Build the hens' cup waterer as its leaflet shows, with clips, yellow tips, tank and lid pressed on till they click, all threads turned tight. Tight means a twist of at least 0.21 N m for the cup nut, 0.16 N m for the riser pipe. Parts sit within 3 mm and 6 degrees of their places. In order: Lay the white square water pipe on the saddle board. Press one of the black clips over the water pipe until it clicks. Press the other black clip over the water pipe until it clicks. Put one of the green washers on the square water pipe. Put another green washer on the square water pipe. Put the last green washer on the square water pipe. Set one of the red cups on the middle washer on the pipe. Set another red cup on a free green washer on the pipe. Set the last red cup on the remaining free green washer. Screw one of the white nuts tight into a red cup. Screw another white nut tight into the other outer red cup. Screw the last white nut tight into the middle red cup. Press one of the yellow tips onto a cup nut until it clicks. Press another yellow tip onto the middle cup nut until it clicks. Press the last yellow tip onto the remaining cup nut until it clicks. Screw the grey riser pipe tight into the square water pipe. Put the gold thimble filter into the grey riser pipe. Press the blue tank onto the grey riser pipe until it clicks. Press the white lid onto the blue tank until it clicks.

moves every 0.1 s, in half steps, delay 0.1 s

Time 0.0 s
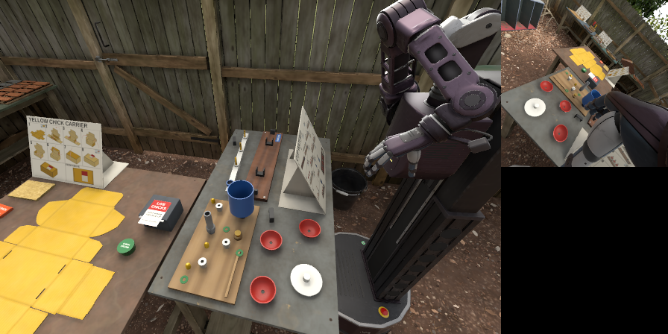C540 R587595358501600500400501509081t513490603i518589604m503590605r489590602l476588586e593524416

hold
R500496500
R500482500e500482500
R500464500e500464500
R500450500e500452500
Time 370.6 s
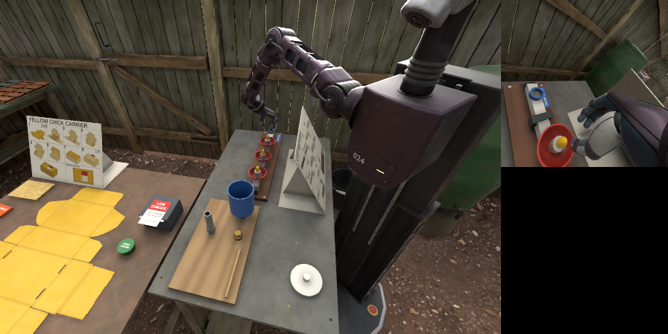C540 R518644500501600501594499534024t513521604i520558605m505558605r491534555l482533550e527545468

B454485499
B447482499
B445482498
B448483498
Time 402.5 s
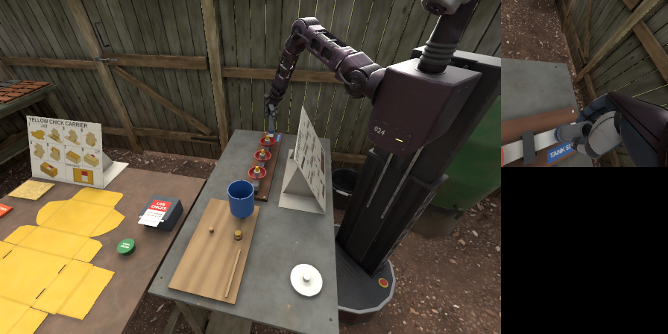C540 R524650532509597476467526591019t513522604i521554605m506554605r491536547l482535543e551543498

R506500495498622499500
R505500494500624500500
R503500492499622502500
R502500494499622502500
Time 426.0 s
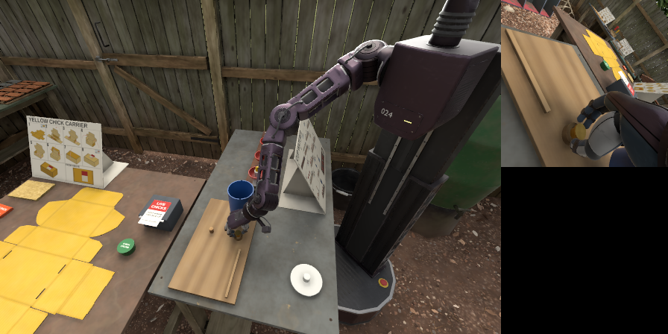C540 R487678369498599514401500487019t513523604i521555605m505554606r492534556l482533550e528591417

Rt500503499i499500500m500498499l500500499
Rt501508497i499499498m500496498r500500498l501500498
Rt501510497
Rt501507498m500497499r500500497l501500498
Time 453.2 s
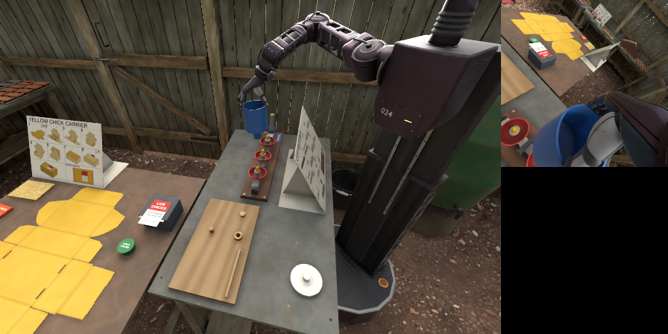C540 R502599464515599498402516514081t513487602i518587604m503589604r489587602l477579590e566541510

R526494624500554490500
R528496625499552492500
R529500626499552492500
R532500626498550493500t496525502r501493501
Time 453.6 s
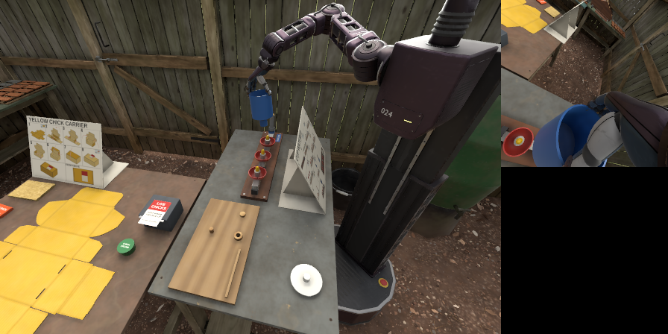C540 R507598490519598489416522550081t513488602i518587604m503589604r489587602l477579590e579535512

R533504624498548493500
R532506626498546493500
R530510622498544496500e515510504
R531514617498540496500t496523502m501482501r501491502
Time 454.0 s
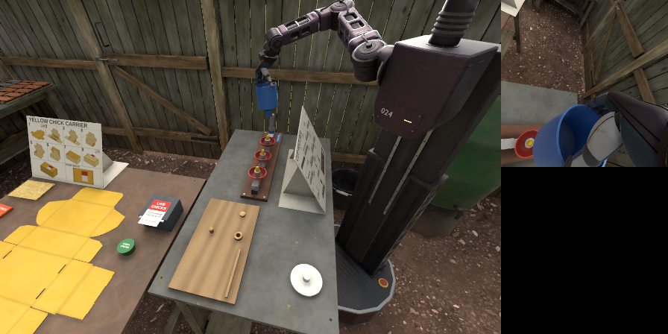C540 R514599516519596480439528575081t513488603i518587604m503590604r489587602l477579590e586532513

R528522598500532497500
R519526573500522497500
R509528540501514498500
R503526515
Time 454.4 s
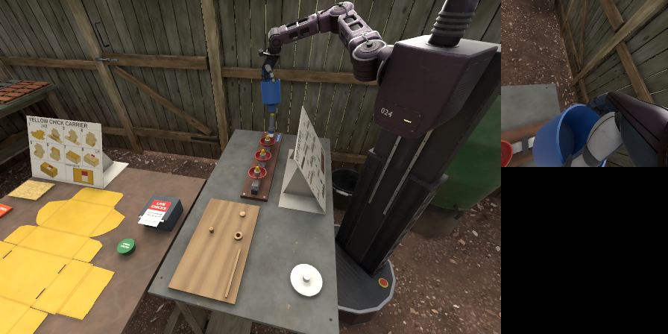C540 R520604538515595473459531586081t513488603i518587604m503590604r489587602l477579590e587535513

R500518500
R500506497500500500500
hold
hold
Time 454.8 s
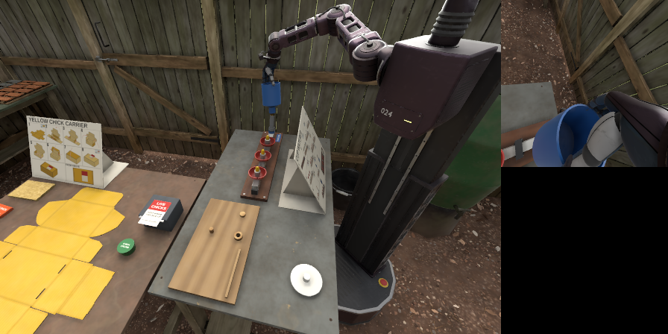C540 R520608540515595473462530587081t513488603i518587604m503590604r489587602l477579590e586537514

hold
hold
hold
R498498493
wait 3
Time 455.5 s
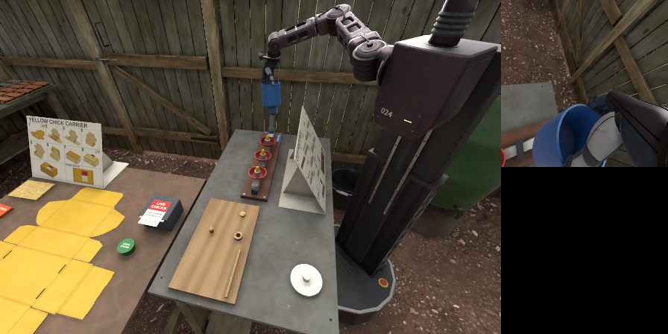C540 R520607540515595473462530587081t513488603i518587604m503590604r489587602l477579590e586537514

R494504501500500497500t496522503i498486503m502481502r501492502
R490508503499500494500
R492510501
R496508499
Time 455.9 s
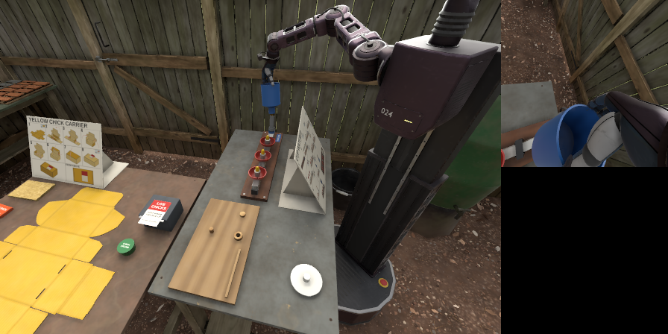C540 R519608540516595473462531587081t513488602i518587604m503589605r490587603l477579590e584538514

R500504497m501484501r501495501
R504502495
R503500492
R502500491
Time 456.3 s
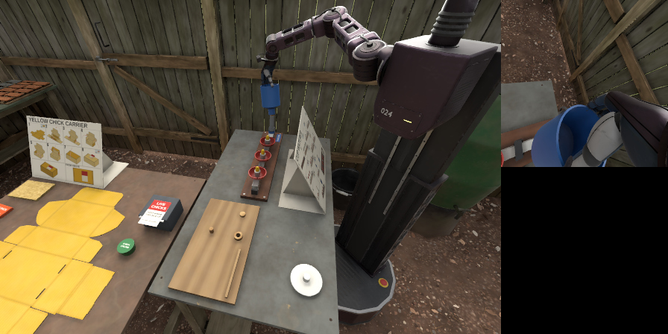C540 R519610540517595473463532587081t512487602i518586604m503589605r490586603l477579590e583538514

R502500491
R503500490
R506500482506500502500t498523503i498488502
R510500475514500505500
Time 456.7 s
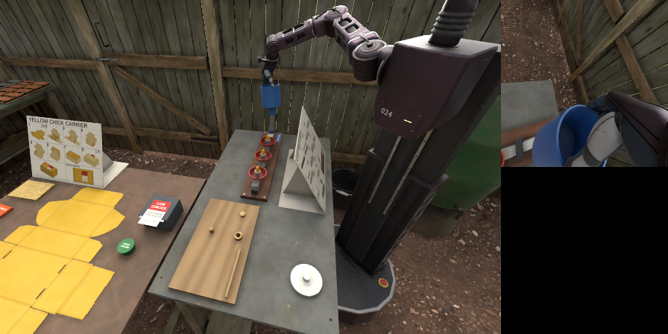C540 R519610540517595473463531587081t512487602i518587604m503589605r490587603l477579590e583538514

R510500470516500505500
R510502470518500506500
R509504472518500506500
R511508473515500507500
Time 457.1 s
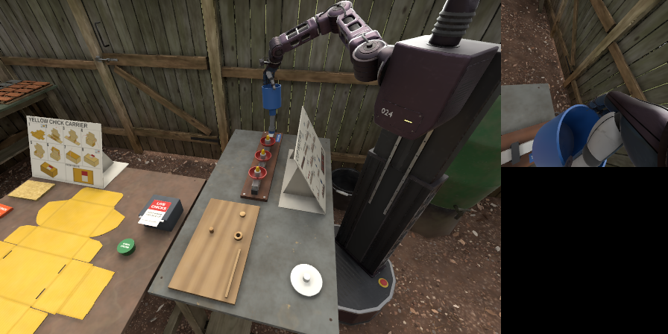C540 R521610535513598485461519590081t512488602i518587604m503589605r490587603l477579590e587534513

R510510475514500505500
R507514478511500506500t499522503m501482501r500493501
R504514485506500502500
hold
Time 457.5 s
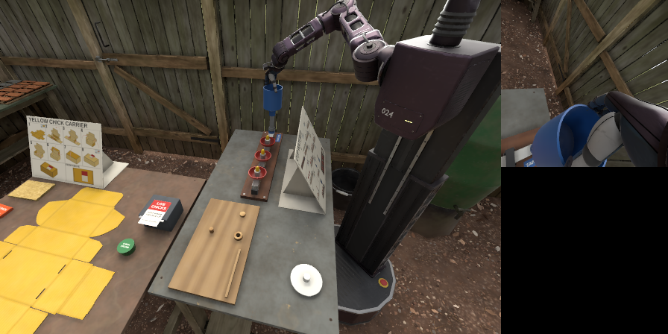C540 R522610531507600496461507592081t513487602i517587604m503589605r490587603l477579590e589532513

R500512497498500499500
hold
hold
R499494502495500496500
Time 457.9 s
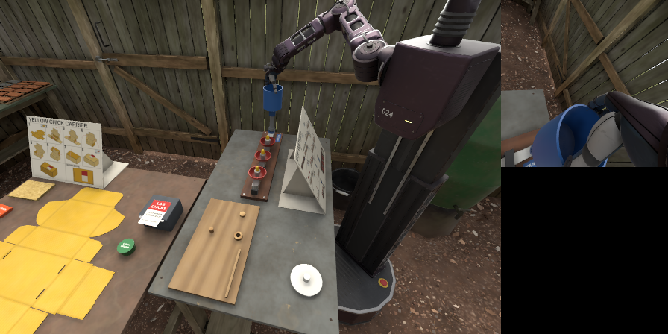C540 R522610531507600497460505592081t513487602i517587604m503589605r489587603l477579590e589532513

R495480509489500494500
R488482526480502493500
R485490536473502489500
R484498538473500489500t496522503i499487503
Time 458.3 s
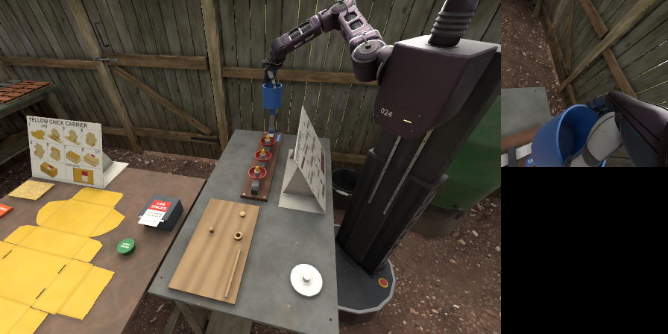C540 R521608535511599487462516591081t514488602i517587604m503589605r489586603l477579590e588531512

R485500529479498491500
R491500518486500495500
R494500508492500497500
hold
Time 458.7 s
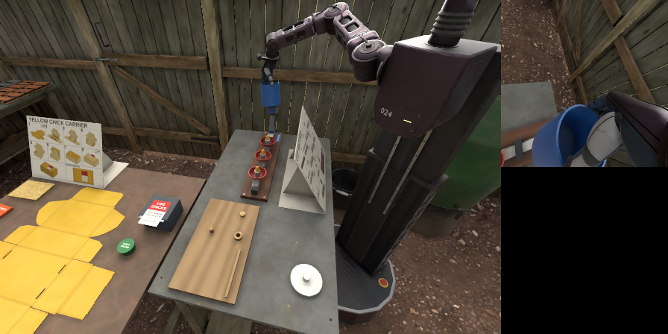C540 R519608540517595473463531587081t514487602i517587604m503589605r489586603l477579590e583535513

hold
R500498497
Rt495522503r501493501
hold
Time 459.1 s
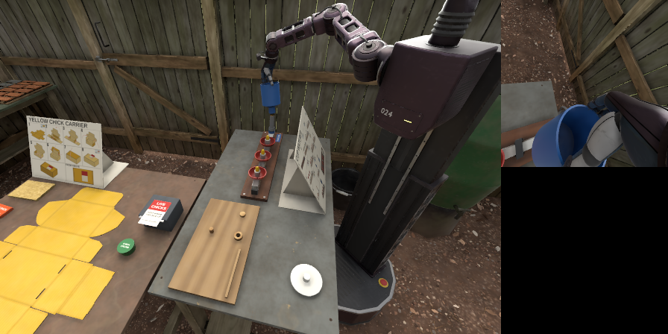C540 R518608540517595473463532587081t514487602i517587604m503589605r489586603l477579590e582536513

R501500498
R502504501502500501500
R502508501
R501508498
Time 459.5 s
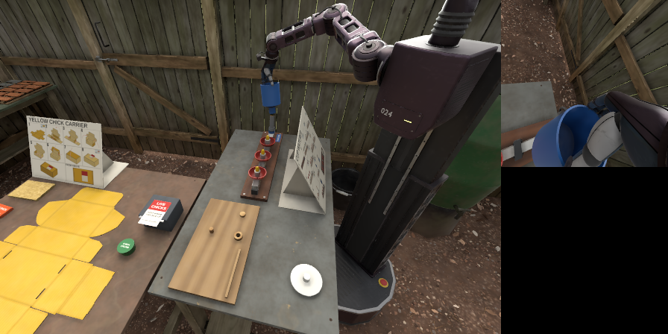C540 R519609541517595473462531587081t512487602i517587604m503589605r489586603l477579590e582536513

hold
R498504496t496522503i499488502
R499502494
R500500493
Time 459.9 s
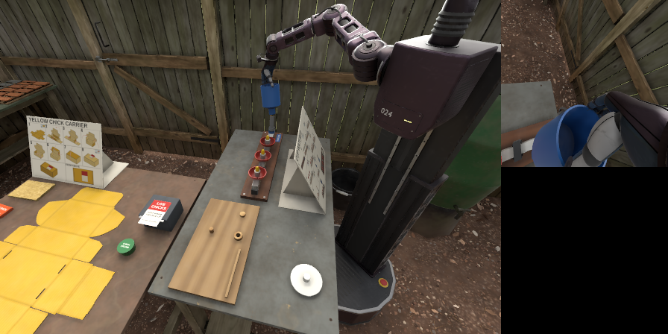C540 R519610541517595473462531587081t512487602i518587604m503589605r489586603l477579590e582537513

R505498491
R505500491
R505500486504500501500
R506498479512500504500
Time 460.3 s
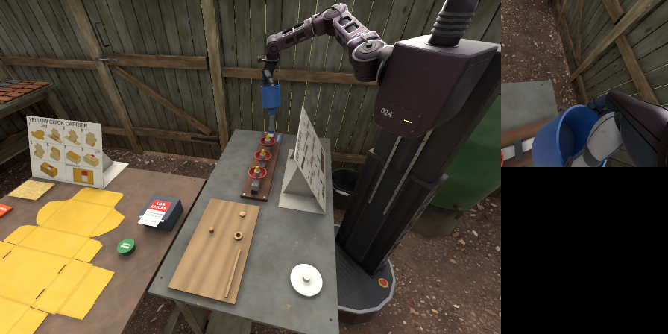C540 R519610540516595474462531587081t512487602i518587604m503589605r489586603l477579590e583536513

R510496475515500507500
R512496471517500508500t497521503r501492502
R511500473517500508500
R509502472518500506500
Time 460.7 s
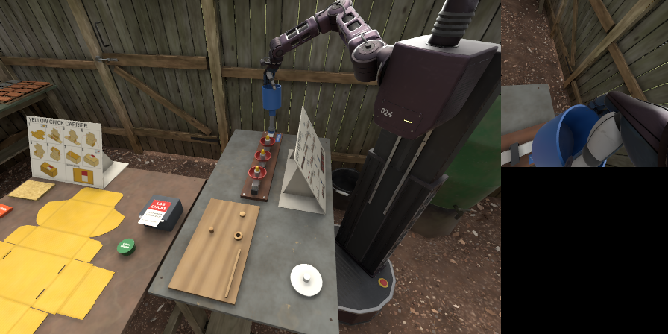C540 R521610536512598485461519590081t512487602i518587604m503589605r489586603l477579590e586533513

R508504473516500505500
R507504478514500505500r501494501
R505504484509500505500
R503502490505500504500
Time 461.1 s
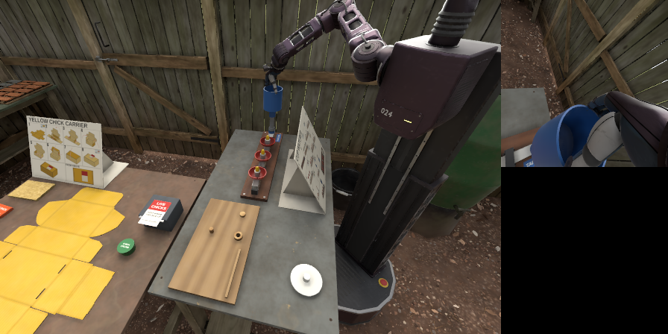C540 R523611532507600496461507592081t512487602i518587604m503589605r489586603l477579590e588530512

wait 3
Rt498524503i499487502m501481501r501493501
hold
R500500497
R500504497
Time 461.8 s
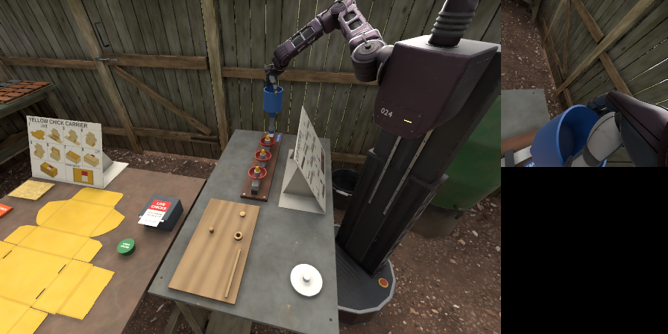C540 R523612531506600497461505592081t513487602i518586604m503589605r489586603l477579590e588531512

R500508497
R500508497
R500508497
R500510497
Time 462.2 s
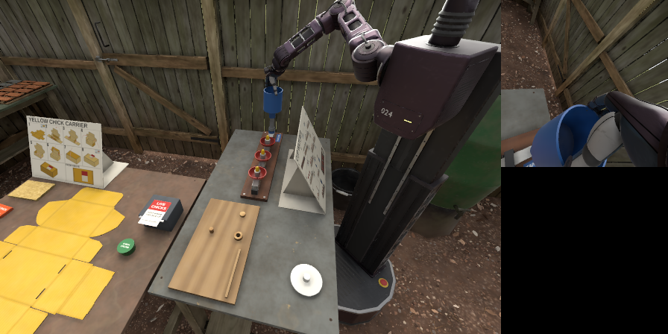C540 R523613531506600497461505592081t513487602i518586604m503589605r489586603l477579590e587531512

R500514497
R500518497
R500520497
R500524497t500530503i499479503m501485500r500498500
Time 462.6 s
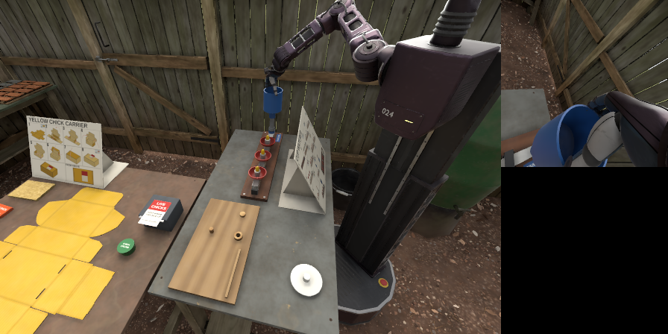C540 R523613531506600497461505592081t513487602i518587604m503589605r489586603l477579590e587532512

R500524497
R497500500
R498500499
hold
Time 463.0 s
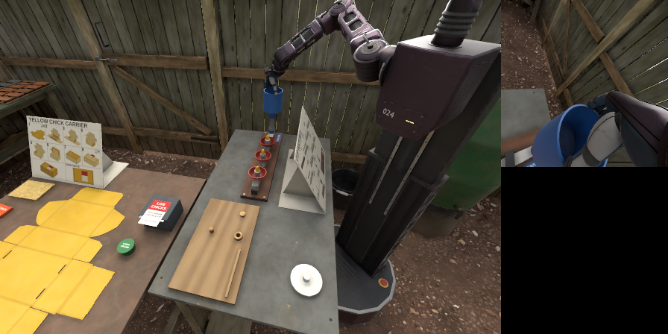C540 R523613531506600497461505592081t513488602i518587604m503589605r489587602l477579590e587532512

hold
hold
hold
R500502497t499521504i499485503m500490501
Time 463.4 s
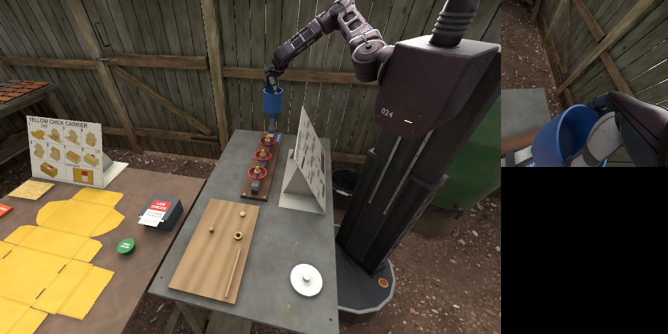C540 R523613531506600496460506592081t513487602i518587604m503589605r489587602l477579590e587531512

Rt500506502i500496501m500497501r500499500
R501500496t500499499i500501500m500501500r500501500l500501500
Rt500497498i500503499m500504499r500504499
Rt500496497i500506498m500506497r500506498l500505498
Rt500488493i500517490m501514491r500512494l500520486
Rt497490494i500516490r500514491
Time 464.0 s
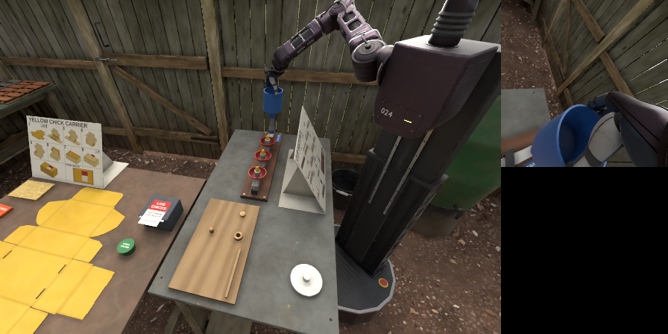C540 R523613531506600497461505592081t513483600i518590603m503593604r489591602l477581590e587531512

Rt498494496i500510493
Rt499499499i500502498
R500492497t501500499l499503497
R500476497t501500500
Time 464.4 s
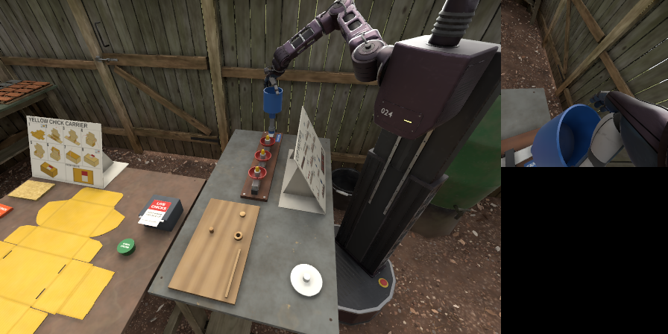C540 R523613531506600497461505592081t512474595i518605594m504605596r489604593l476598577e587531512

R500464497m500499501
R500462497
R500470497
hold
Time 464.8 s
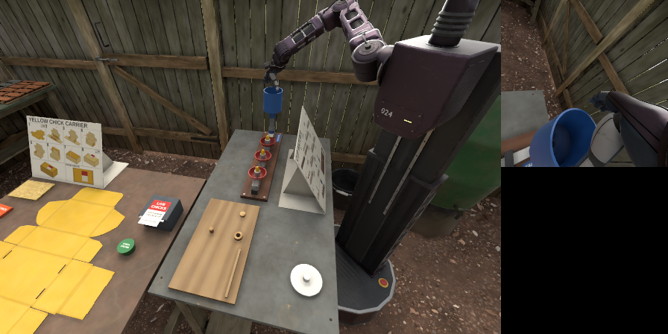C540 R523607531506600497461505592081t513474595i518604595m504604596r489605593l476600576e589528511

hold
hold
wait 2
Rt500502501i500498502r500499501
Rt500506504i501493506m500496503r500483505l500494505
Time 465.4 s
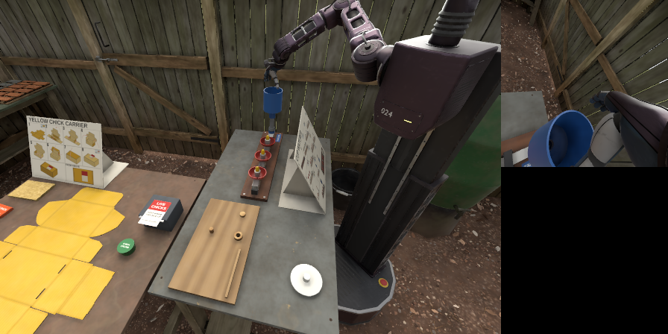C540 R523606531506600497461505592081t513474595i518604595m504604596r489605593l476600576e590528511

Rt500511507i501488508m501491506r501446497l502469513
Rt501512507i502487507m502487508r502435475l505441499
Rt502509504m502489506r502452460l506442472
Rt500506502r502480468l505466464
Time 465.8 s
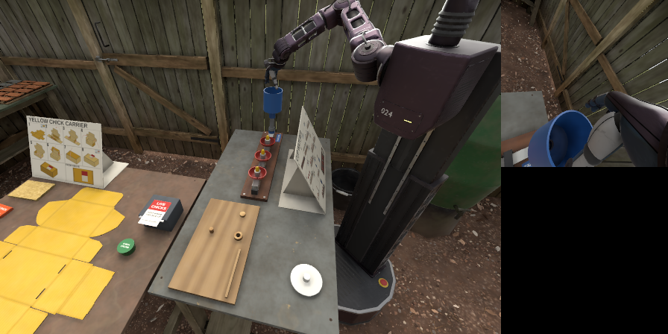C540 R523606531506600497461506592081t513486602i520592603m505594603r490543581l479552586e590528511

Ri500499501r501496486l501492476
Rr500499496l500499492
Rr500500498
Rr500500497l501500496
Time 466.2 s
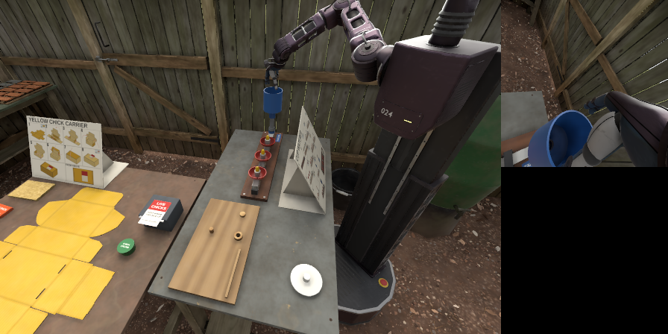C540 R523606531506600497461505592081t513490603i520590604m506589605r491534558l482532553e590528511

Rl501500498
hold
R499490489500498500500t500517501i500488501m500488500l500500499
R494476475502492501500
R485476448502482501500t500515501i500488500m500488500
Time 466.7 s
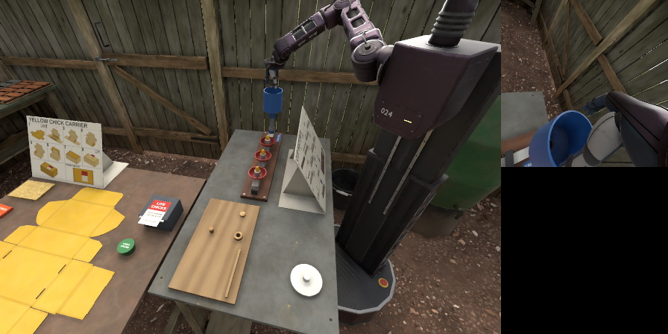C540 R522604530506600497460505591072t513498604i520582606m506583605r492534556l482533551e590527511

R475490418500474500500t500513500i500489500m500488500
R466510393500466500500t500507500i500488500m500488500
R463526381499460502500t500504500i500497500m500495500
R462534375498456503500t500510499i500498500m500498500r500500499l500500499
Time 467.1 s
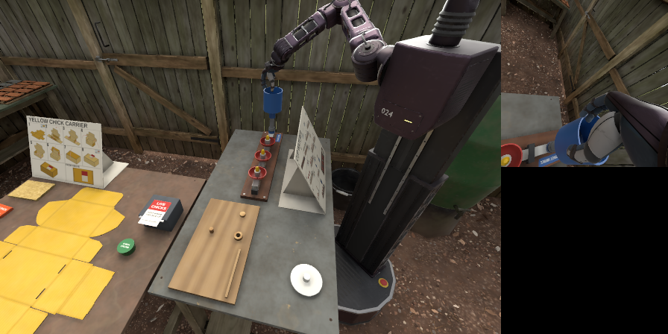C540 R517604513506600499442504581043t513512604i520568605m506568605r492534556l482533550e588527511

R465536375495454504500t500502500i500496500m500496500r500501500l500501500
R468536377495454504500t500507499i500494499m500494499r500500499l500500499
R470536376495450506500t500498500i500496500m500496500r500500501l500500501
R472538375494450508500t500498500
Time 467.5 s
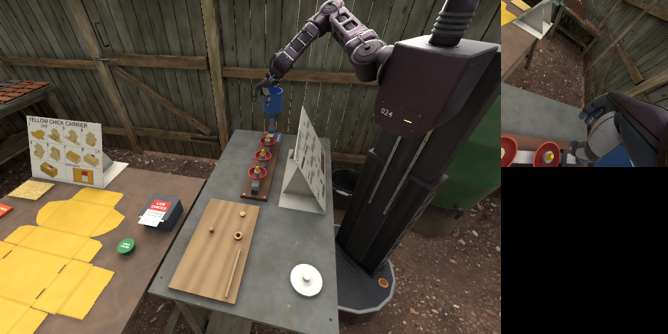C540 R510611488504600498419505558033t513518604i520564605m506564605r492534555l482533550e577532511

R476538378494450508500
R480538376494450508500
R481538374493450510500l500500499
R482538375494452511500
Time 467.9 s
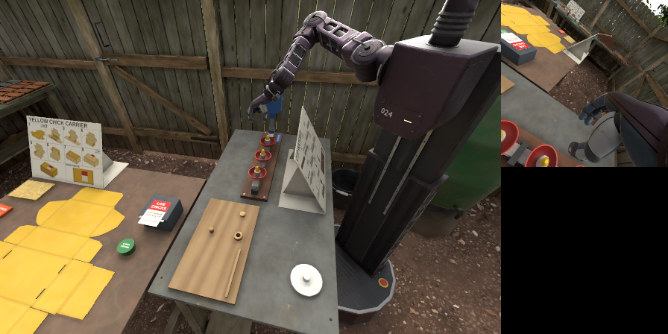C540 R505619463500600495403501525035t513516604i520563605m506563605r492534556l482533551e564542509

R487540376495454509500
R491540377497454508500
R495540375498454509500
R498540375500454510500
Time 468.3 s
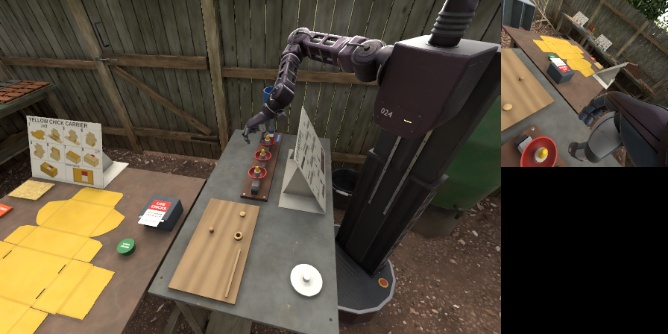C540 R502627437496600491400495492035t513515604i520563605m506563605r492534556l482533550e549554502

R502540376501456508500
R507542376504456505500e441558432
R511542377505454504500
R516540378505454504500
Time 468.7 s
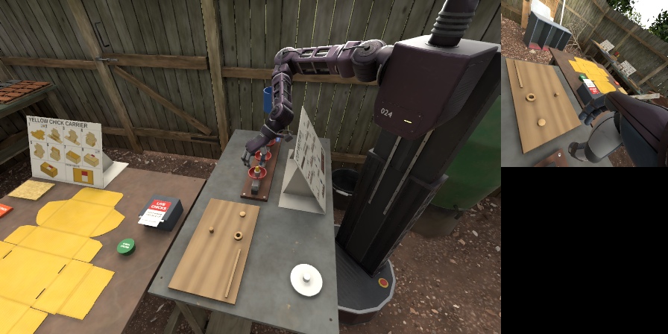C540 R503636412494599491408491461035t513515604i520563605m506563605r492534556l482533550e536568489

R522544376506454502500
R528542378507452500500
R534542380507450500500e466536403
R542544383507450500500e470528398
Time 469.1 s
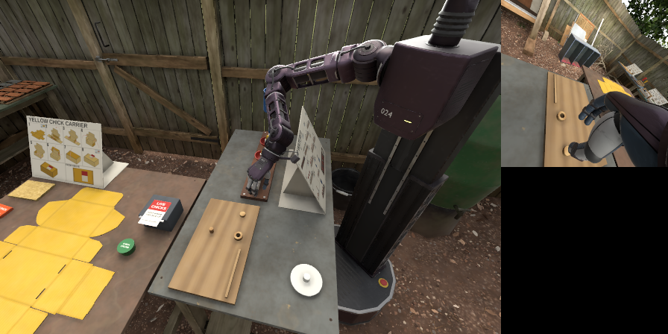C540 R508645387496600495427493432035t513515604i520563605m506563605r492534556l482533550e527578471

R548544385507452498500e477524396
R555542389507452498500e485522395
R560542392504452498500e492518395
R567542397504452498500
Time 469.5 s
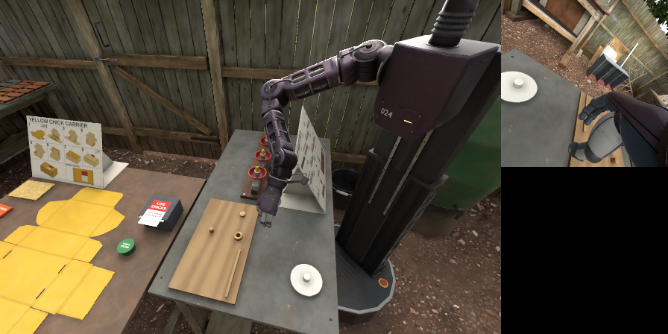C540 R518655364498600499455498411035t513515604i520563605m506563605r492534556l482533550e522584449

R574542401504454498500
R579542404501456498500
R581548408501458498500
R570550422500464500500e533512399
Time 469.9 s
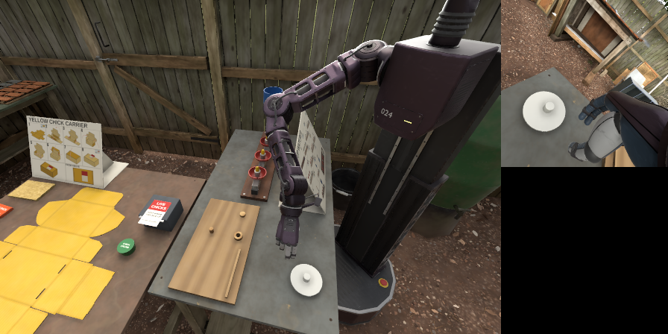C540 R533664343500600501486501401035t513515604i520563605m506563605r492534556l482533550e523587427

R556548440500472500500
R536544462498482499500
R519538482498490499500
R506526495
